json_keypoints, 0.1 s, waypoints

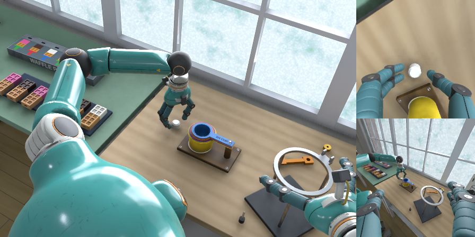R 294 -226 409, 57 73 -37, 81 -57 11, 126, tips 0 -75 146, 12 74 147, -12 74 147. L 480 287 33, 1 -1 -100, 97 -24 1, 47, tips 0 32 146, 12 -31 147, -12 -32 147. Base. Camera -198 -360 988, 51 48 -71, 72 -69 5
{"right": {"points": [225.3, -314.1, 453.4, 234.4, -184.4, 400.3, 352.9, -268.1, 416.8], "thumb": [0.0, -74.9, 145.6], "index": [11.5, 73.6, 146.7], "middle": [-11.5, 73.6, 146.7]}, "left": {"points": [479.6, 287.6, 152.8, 512.6, 278.8, 33.1, 448.0, 294.6, 32.6], "thumb": [0.0, 32.0, 145.5], "index": [11.5, -31.4, 147.0], "middle": [-11.5, -31.8, 146.8]}, "base": [0.0, 0.0, 0.000]}

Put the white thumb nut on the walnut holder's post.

{"right": {"points": [225.4, -314.2, 453.0, 234.0, -184.5, 399.8, 352.9, -267.7, 416.6]}, "left": {"points": [479.1, 287.5, 142.8, 510.5, 279.3, 23.2, 450.2, 294.1, 22.5], "thumb": [0.0, 31.0, 145.5], "index": [11.5, -28.5, 146.9], "middle": [-11.5, -30.5, 146.7]}, "base": [-0.1, -0.1, 0.000]}
